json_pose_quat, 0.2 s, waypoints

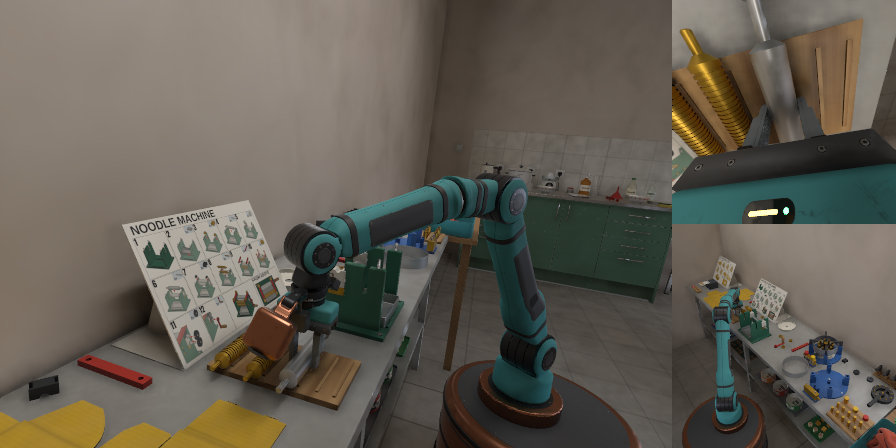R 598 669 33, 0 0 -100, -100 3 0, 36. Base. Camera 363 1311 455, 28 -94 -21, -95 -30 8
{"arm": {"position": [0.598, 0.669, 0.033], "rotation": [0.000, 0.697, -0.717, -0.002], "gripper": 0.036}, "base": [0.000, 0.000, 0.000]}

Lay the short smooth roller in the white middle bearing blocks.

{"arm": {"position": [0.598, 0.669, 0.045], "gripper": 0.000}}
